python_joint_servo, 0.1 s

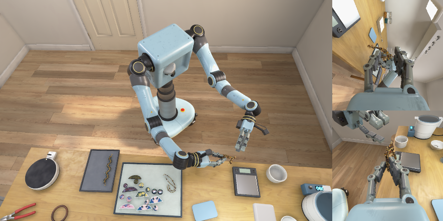R joints 61 18 64 73 -83 124, 735 -215 899, 46 80 -38, 87 -50 -1, 7. L joints 73 -17 44 -126 61 30, 762 -138 946, 40 -89 -23, 10 -21 97, 36. Torso joints 249. Camera 849 -600 1840, -46 32 -83, 63 77 -6
right.servo_j([1.069, 0.316, 1.122, 1.270, -1.447, 2.156])
right.gripper.move(0.007)
left.servo_j([1.272, -0.301, 0.770, -2.191, 1.068, 0.524])
left.gripper.move(0.036)
torso.move(0.249)

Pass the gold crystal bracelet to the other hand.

right.servo_j([1.069, 0.316, 1.121, 1.273, -1.446, 2.155])
right.gripper.move(0.000)
left.servo_j([1.271, -0.302, 0.772, -2.193, 1.068, 0.525])
